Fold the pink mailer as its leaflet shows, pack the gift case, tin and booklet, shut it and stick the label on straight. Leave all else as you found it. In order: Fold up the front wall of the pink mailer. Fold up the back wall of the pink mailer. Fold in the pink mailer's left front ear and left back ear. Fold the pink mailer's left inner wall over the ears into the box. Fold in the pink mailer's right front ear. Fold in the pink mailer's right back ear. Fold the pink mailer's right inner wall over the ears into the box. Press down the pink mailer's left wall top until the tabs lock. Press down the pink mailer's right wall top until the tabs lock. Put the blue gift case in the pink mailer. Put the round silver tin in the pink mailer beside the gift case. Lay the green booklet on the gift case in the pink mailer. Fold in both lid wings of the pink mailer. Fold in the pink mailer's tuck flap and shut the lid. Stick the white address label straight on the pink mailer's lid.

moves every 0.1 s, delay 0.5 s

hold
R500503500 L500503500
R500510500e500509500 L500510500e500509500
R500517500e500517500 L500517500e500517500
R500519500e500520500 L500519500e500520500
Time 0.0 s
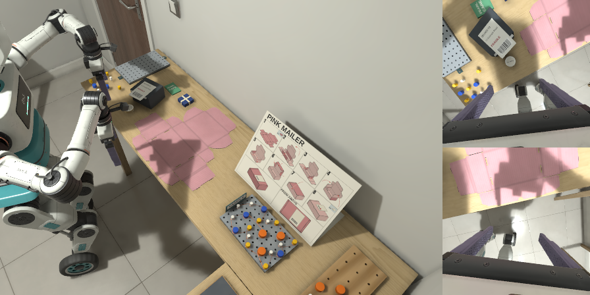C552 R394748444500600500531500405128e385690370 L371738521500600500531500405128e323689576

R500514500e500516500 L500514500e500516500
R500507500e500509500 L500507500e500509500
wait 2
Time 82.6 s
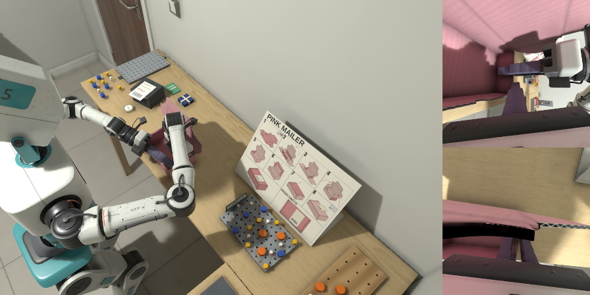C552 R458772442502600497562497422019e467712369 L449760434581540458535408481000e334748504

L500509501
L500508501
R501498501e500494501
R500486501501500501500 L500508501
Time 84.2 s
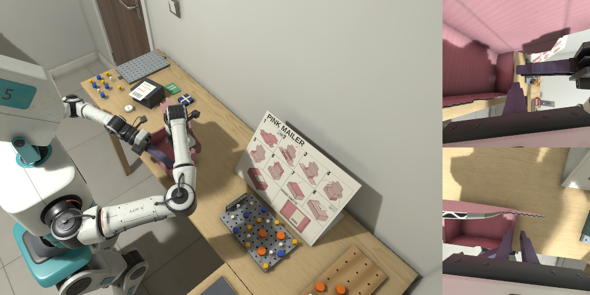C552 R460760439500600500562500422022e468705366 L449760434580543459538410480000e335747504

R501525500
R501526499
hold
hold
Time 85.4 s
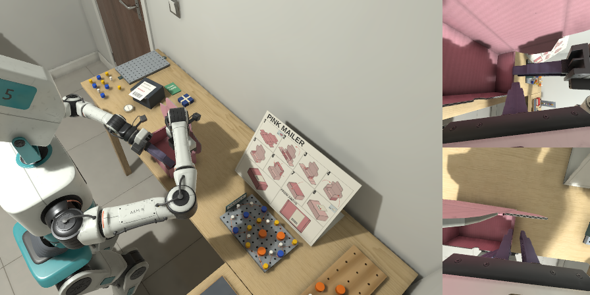C552 R460762439499600500563501422021e468707365 L449759435579545459540411480000e335746505

hold
hold
hold
R499500500
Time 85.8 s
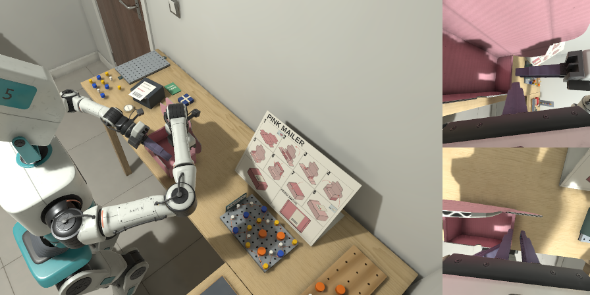C552 R460758439500600500562500422022e468705366 L446755439579546459541411479000e332742507

hold
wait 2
R500495498 L491500506503500502510
R499491493500500499516 L481499513507501505515
R497491477502499497500 L471497521510502508500
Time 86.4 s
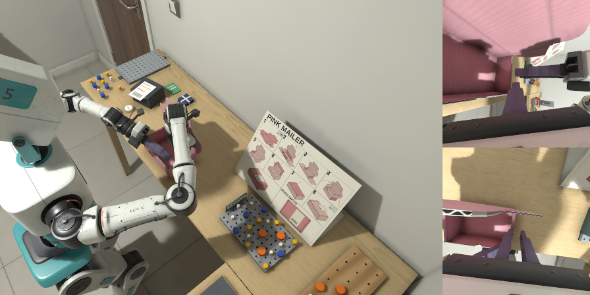C552 R460757439500600500562500422022e468705366 L446754439579545459540411479000e333742507

R495493461503499496528 L463497526513502511525
R494494455503500497500 L459497527514502512500e478465513
R494494457503500497537 L459497528514503513511
R495494459503499497500 L459498529514504513500
R495494459502499497512 L459497529514504513510
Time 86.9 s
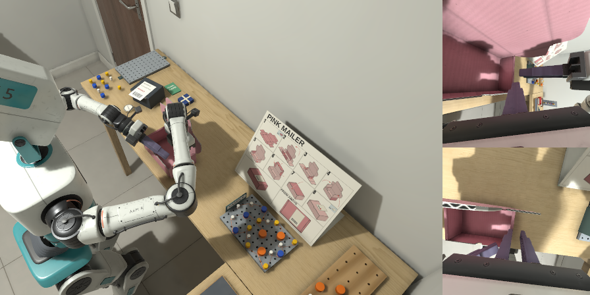C552 R459755438500600500563500422022e468704365 L442754442577550461543414475000e330739509

R495493459502500497500 L459497529514504513500
R495494460502500497506 L459497529513504514510
R496496468501499497500 L459497529513504514500
R497497479501499498500 L459497529513504514510
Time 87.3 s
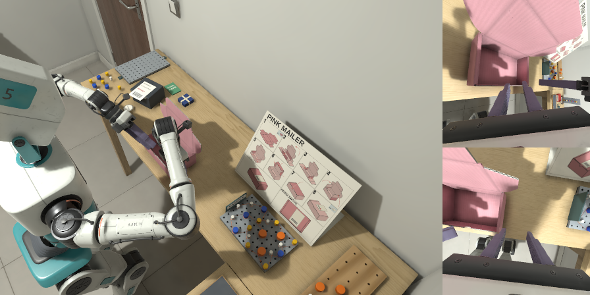C552 R457752420506600506563500423062e470704346 L425753454566569471556429457036e321725515

R499499490500500500500 L459498529512505514500
R500500497 L459497529512505515510
L459497530512505515500
L461497528511504514504
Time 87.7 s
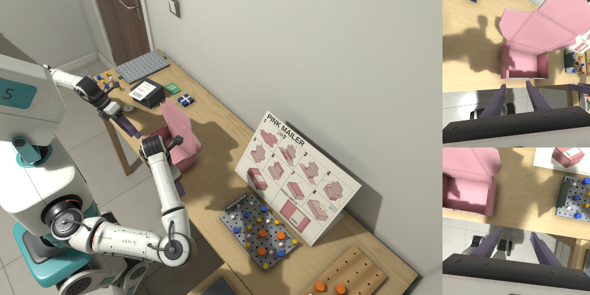C552 R454749402512599510564500423080e468704326 L407751467550585484564451441056e313716516

L469497522509503512500
L479499515506503509500e497493499
L489500508
L496500503501500501500
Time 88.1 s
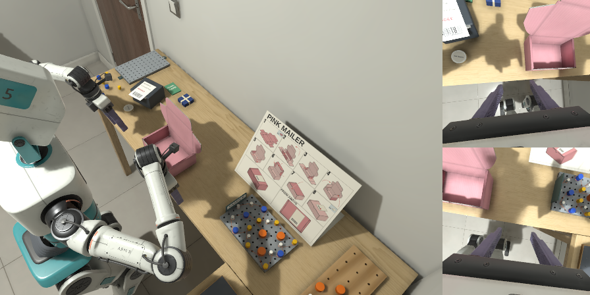C552 R454749396513598512565500424080e466704320 L389750480531595498567477429076e307710516

hold
hold
hold
hold
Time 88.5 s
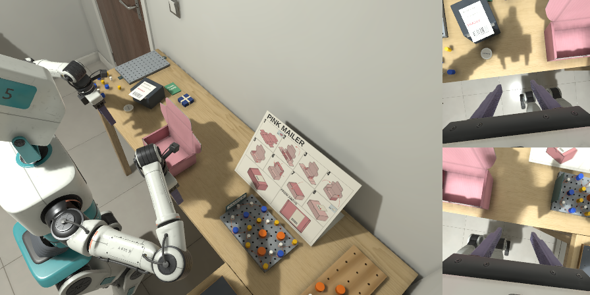C552 R454749396513599511564500424080e466704320 L376749489515598510564498424080e303707515

B501500496
B502500483
B505500465
R500500499 L501500499 B507500450
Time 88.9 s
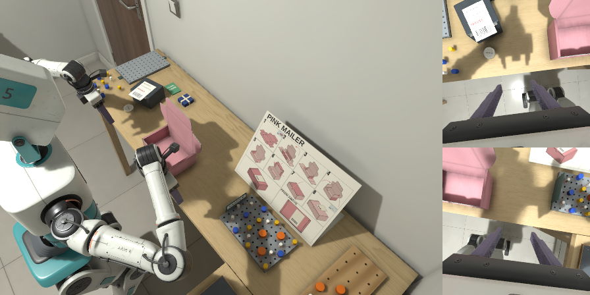C552 R454749396513599511564500424080e466704320 L375749490514598511564499423080e302707515

R501500499 B509499441
R500500499 L501500500 B509499438
B508500441
B507500450
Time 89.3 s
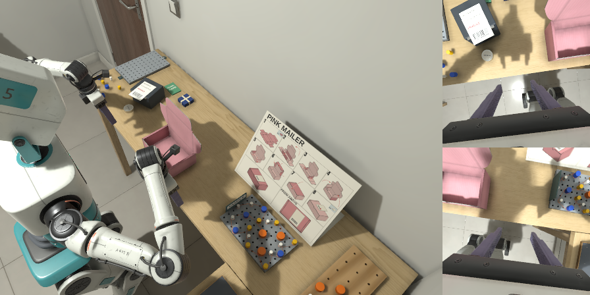C552 R454749393514599511562500421080e465704318 L379749490514598510562499421080e305707516

B505500464
B503500481
R500500501 L499500500
L498500501
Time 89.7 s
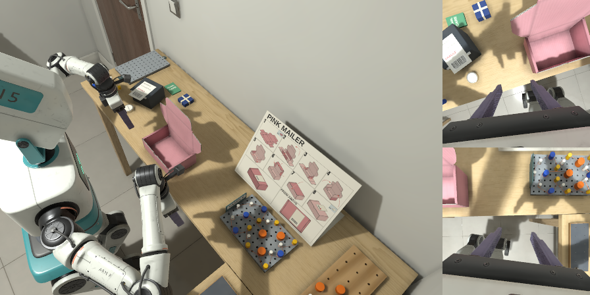C552 R457749375515598508546500411080e454704300 L401749484516599507546499411080e332707523

hold
hold
hold
L494501507500499500500
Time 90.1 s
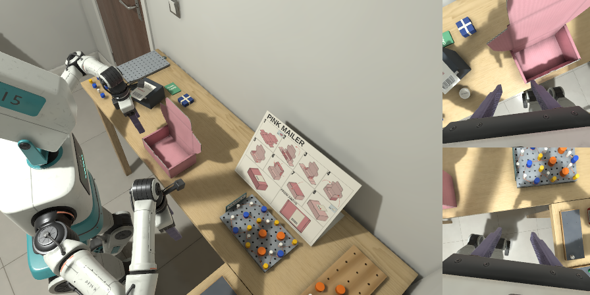C552 R457749365516598507538500407080e445704289 L411749479516599506538500407080e350707525

L487502514500498500500
L480503522500497500500
L475503528500496500500
L474503530500496500500
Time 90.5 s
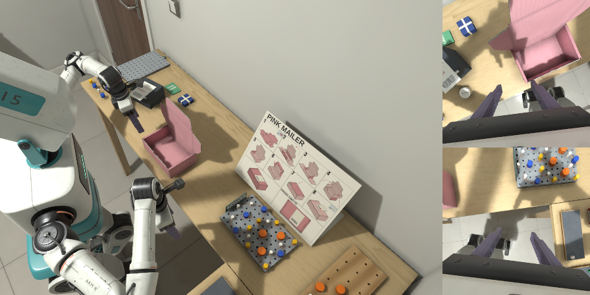C552 R457749366516599507538500408080e446704290 L411749479516598506538499408080e349707525

L478503529500496501500
L496503528500496501500
L516503527500495500500
L531502527501495500500
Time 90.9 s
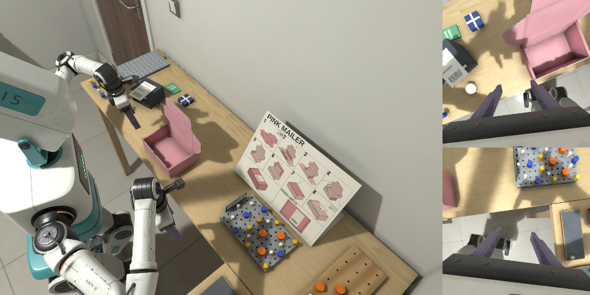C552 R457749366516599507538500408080e446704290 L404750487516598507541499409080e340708526

L539501527501496500500
L538501527501496500500
L534501527501495500500e528500502
L532501527501495500500e526499501
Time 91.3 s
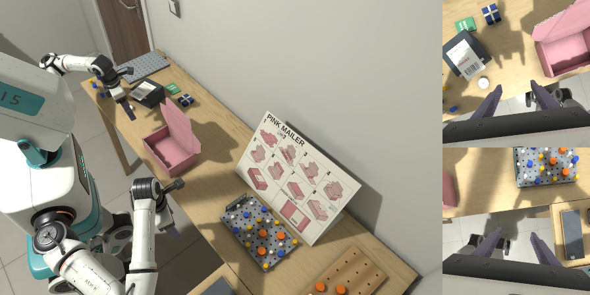C552 R457749366516598507538500408080e446704290 L400751501515599507548499412080e325709525

L532501527501496499500e526500500
L532502527501496499500e526501499
L532501527501496499500e529500497
L533500528501495499500e530498496
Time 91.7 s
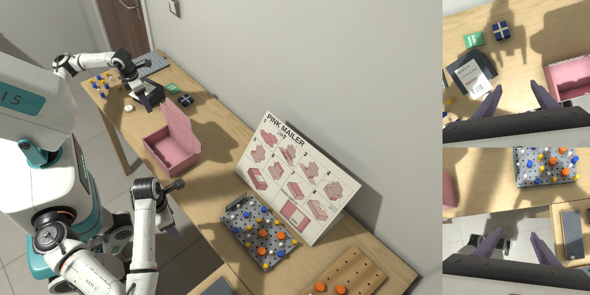C552 R457749366516598507538500408080e446704290 L415751512514599508553499415080e336710526

L535500529501495499503e532497494
Re500499501 L538501531501495499500e536495490
L538501532501495499500
L530502525501496499500
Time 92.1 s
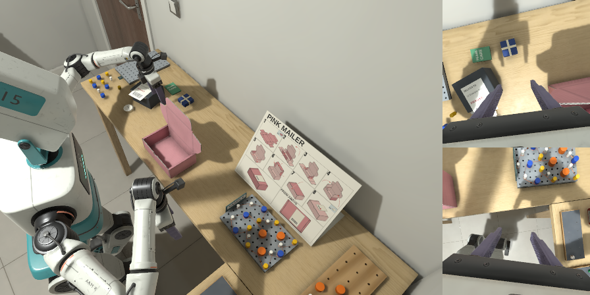C552 R457749366516598507538500408080e446704290 L429752524513599509559499419080e347710526

L520505516502497499500
L510511508
L504515503
L501511500
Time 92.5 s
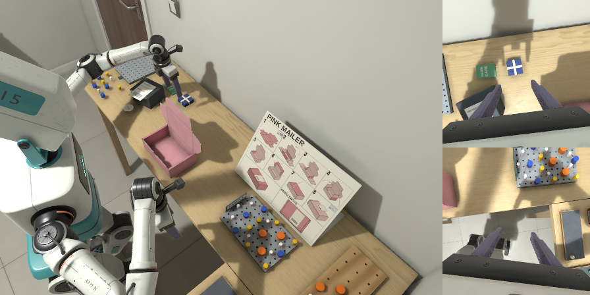C552 R457749366516598507538500408080e446704290 L444753537513599510565499424083e362709522

L501503500
hold
hold
hold
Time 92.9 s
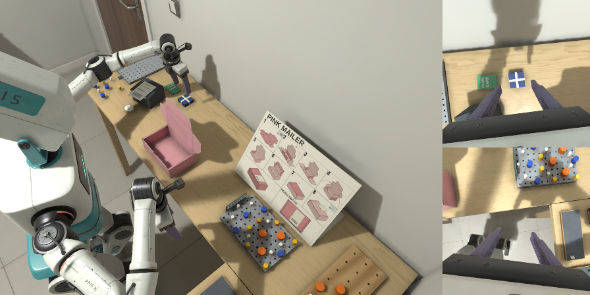C552 R457749366516598507538500408080e446704290 L451757543512599511567500426083e372708518

L503513502500501500500
L506528504
L506536504500501500500
L505535503500501500500
L503527502
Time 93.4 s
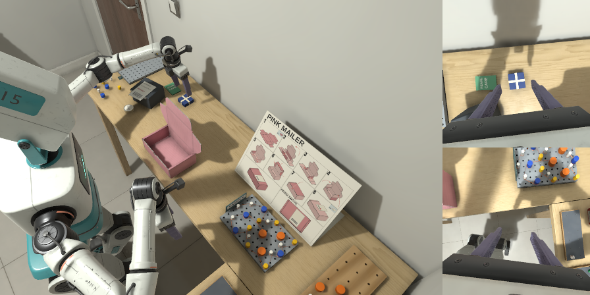C552 R457749366516599507538500408080e446704290 L452758543513598512567500426083e372709519

L501517501
L499508500
hold
L500500500
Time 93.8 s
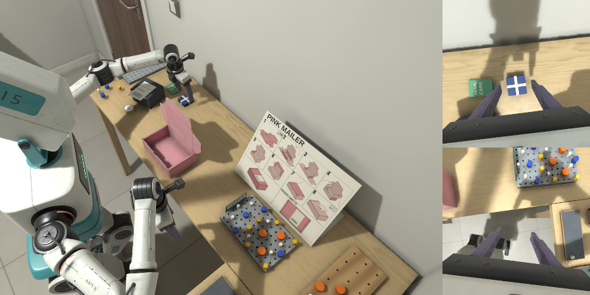C552 R457749366516599507538500408080e446704290 L454772545513599511566500425083e373715518

L500500500500500500472
hold
hold
hold
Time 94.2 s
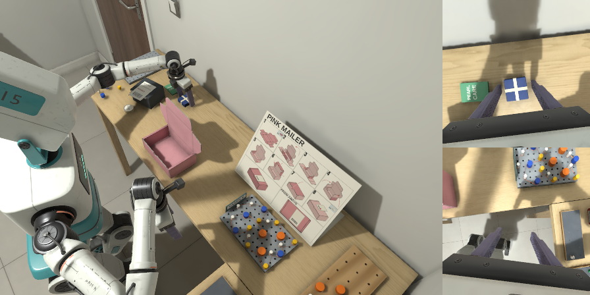C552 R457749366516599507538500408080e446704290 L454777545513598512566500425083e373717518

hold
L500500500500500500496
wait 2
L500496500
L500478500
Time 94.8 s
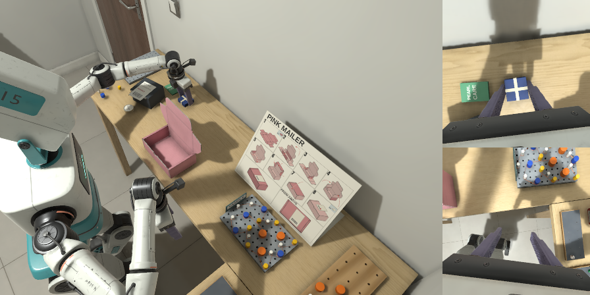C552 R457749366516599507538500408080e446704290 L454777545513598512566500425057e373717518

L500462500
L500471500
hold
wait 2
L500490500
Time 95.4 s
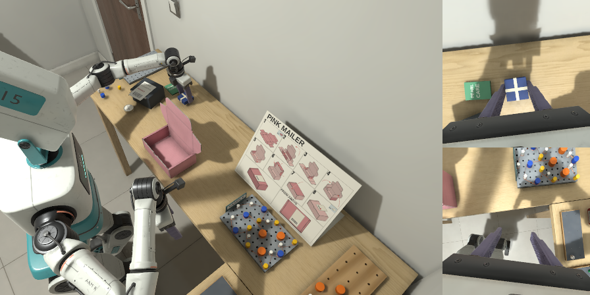C552 R457749366516599507538500408080e446704290 L454768545513598512566500425057e373713518

L500480499
L498475497
L494476495
L482484485
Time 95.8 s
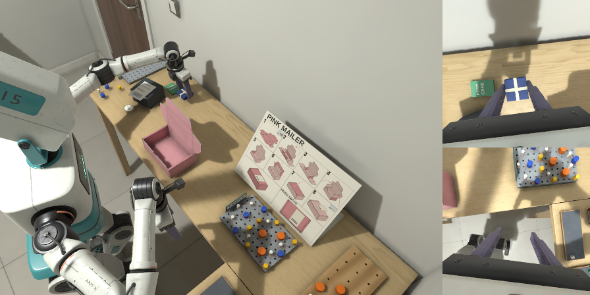C552 R457749366516599507538500408080e446704290 L454766545513598512566500425057e374712517

L469493474
L461498468
L460498466
L462498467498501501500
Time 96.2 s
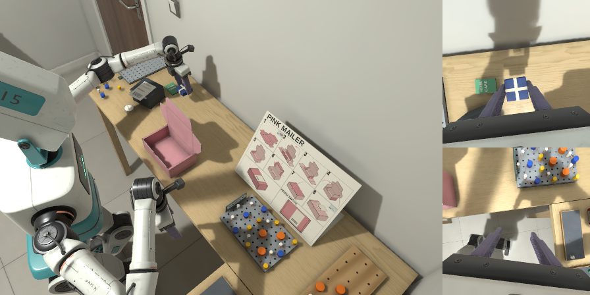C552 R457749366516599507538500408080e446704290 L453757544513598512566500425057e374709517

L465498469
L466498470
L466498471
L466498471
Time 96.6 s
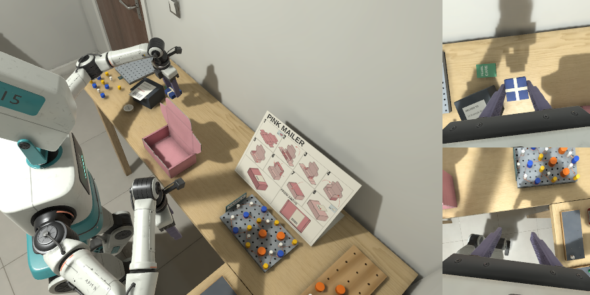C552 R457749366516599507538500408080e446704290 L440754533514598513566500425057e361709523

L465498470499501501500
L462497470
L459497470
L461497470
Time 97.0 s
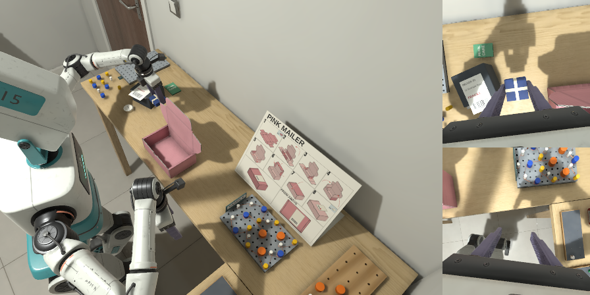C552 R457749366516599507538500408080e446704290 L424753520514598512565500424057e346710526

L468498471
L488499473
L510500474
Re500501500 L528501475499501501500e546499503
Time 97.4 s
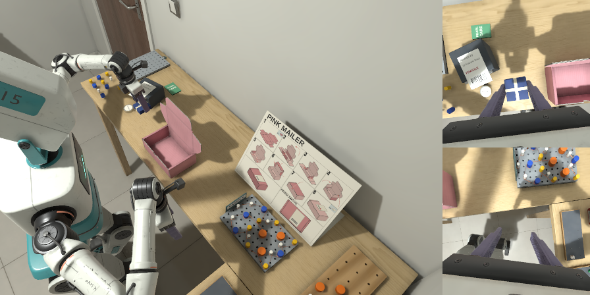C552 R457749366516599507538500408080e446704290 L408751507514598512565500424057e334709526

L538501475
L540501475
L539502475500501499500e546492493
L538502475e542488490
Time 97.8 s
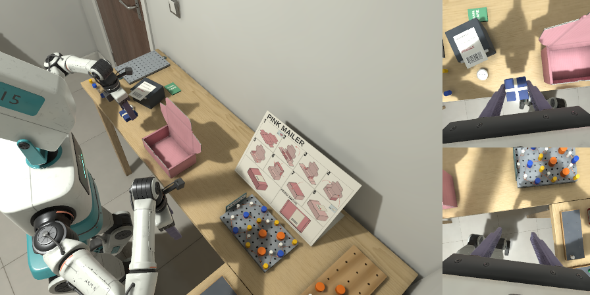C552 R457749366516599507538500408080e446704290 L400751493513598511565500424057e332709526

L538501475e539485488
L539501475e540487484
L537503476
L524516484
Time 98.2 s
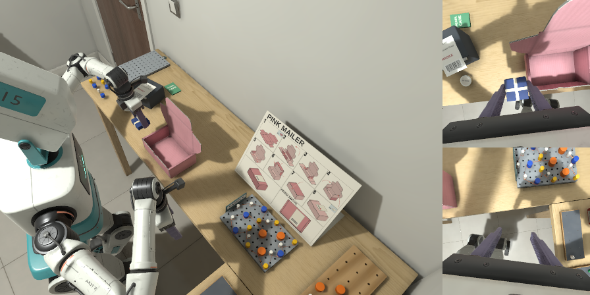C552 R457749366516599507538500408080e446704290 L414751483512599511564501423057e351708525

L509531494
L501540500
L499542501
L500535500
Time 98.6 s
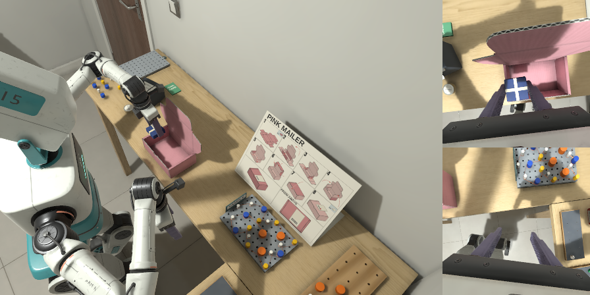C552 R457749366516599507538500408080e446704290 L431752472512599511564501423057e370702519

L500524500
L499514500
L499508500
L500504500
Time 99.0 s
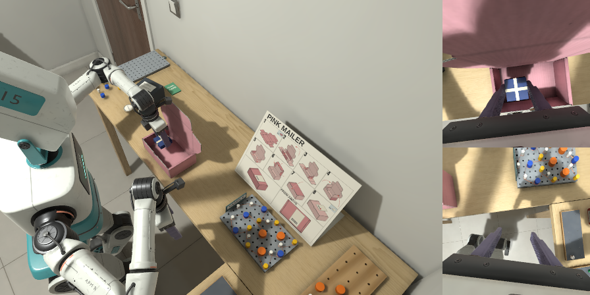C552 R457749366516599507538500408080e446704290 L436768469513599511564500423057e376710517

hold
hold
L500500500500500500513
hold
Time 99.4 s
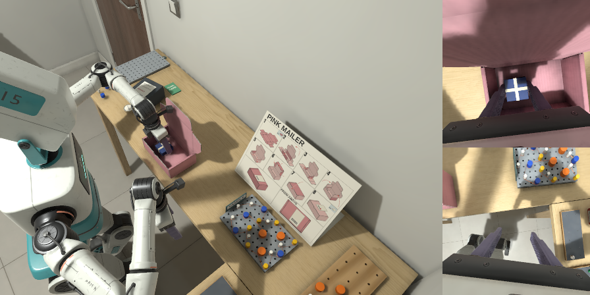C552 R457749366516599507538500408080e446704290 L436776469513599511564500423057e375713517

hold
hold
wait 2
L500488500
L500468500
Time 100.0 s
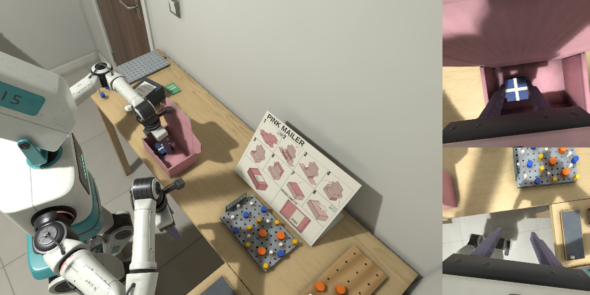C552 R457749366516599507538500408080e446704290 L436776469513598511564500423057e375713517

L500454500
L500450500
L497461504
L491482510
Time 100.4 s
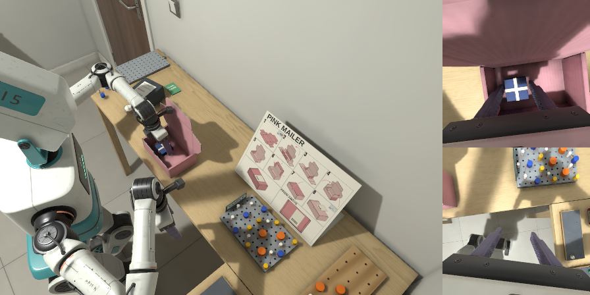C552 R457749366516599507538500408080e446704290 L436774469513599511564500423070e375713517

L483497519500499500500
L476500527500498500500
L472500531500498500500e459499515
L471500531500498500500
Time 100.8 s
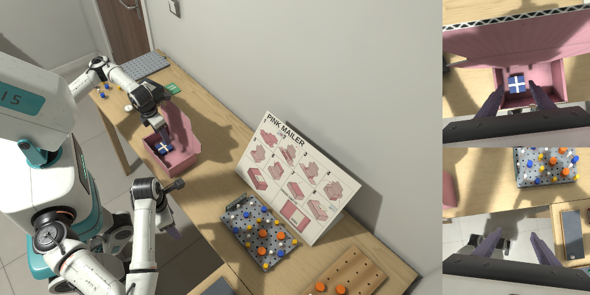C552 R457749366516599507538500408080e446704290 L436756469514598511564500423070e376706516

L471500531500498501500
L471500532500497501500
L471500532
L471499532500498500500
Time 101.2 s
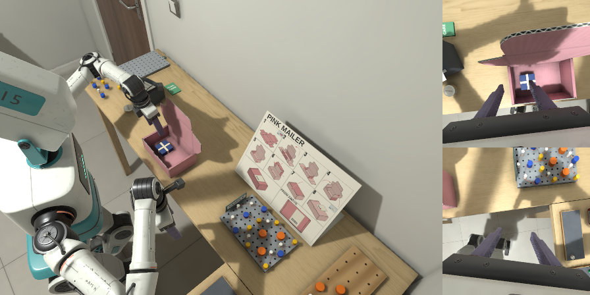C552 R457749366516599507538500408080e446704290 L427754479514598511565500424070e367705521

L472499532501498501500
L472500532501497501500
L470500533
L468499535500498500500
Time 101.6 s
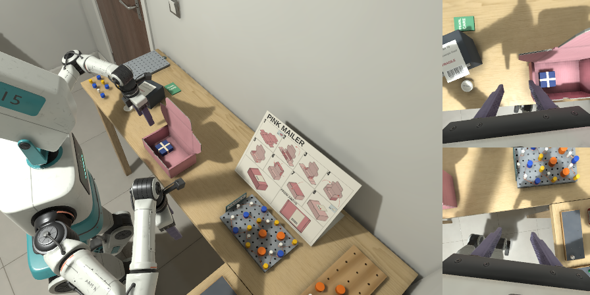C552 R457749366516599507538500408080e446704290 L414754493513598511568499426070e347705525

L467499537500497500500
L466499538501497501500
L472503532501498501500
L482508520500498500500
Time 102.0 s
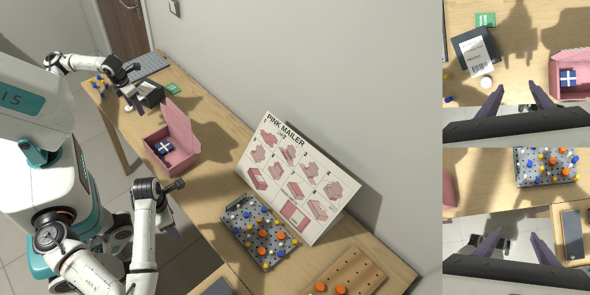C552 R457749366516599507538500408080e446704290 L400753510513598512570500429070e323708524

L491514510
L497517504
L500514500
L501506500
